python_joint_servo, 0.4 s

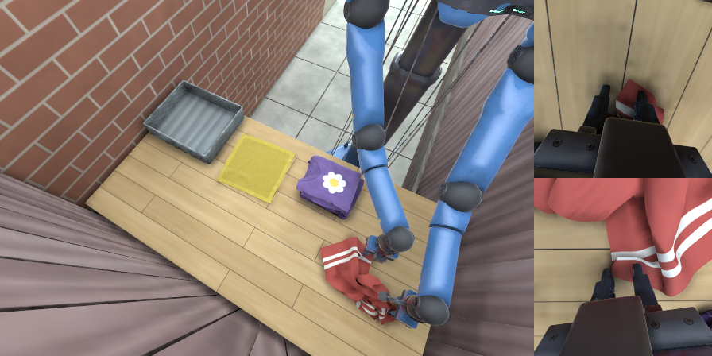R joints -40 42 45 -2 -84 30, 541 161 16, 6 1 -100, 18 -98 1, 29. L joints 7 43 44 -3 -84 82, 668 299 17, 3 5 -100, 100 -3 2, 37. Torso joints 677. Base. Camera 828 -82 977, -34 -23 -91, -50 86 -3
right.servo_j([-0.698, 0.731, 0.779, -0.033, -1.463, 0.518])
right.gripper.move(0.029)
left.servo_j([0.122, 0.742, 0.762, -0.049, -1.473, 1.423])
left.gripper.move(0.037)
torso.move(0.677)
base.move(0.000, 0.000, 0.000)

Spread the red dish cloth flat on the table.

right.servo_j([-0.697, 0.728, 0.778, -0.033, -1.458, 0.518])
right.gripper.move(0.019)
left.servo_j([0.122, 0.745, 0.752, -0.049, -1.465, 1.423])
left.gripper.move(0.019)
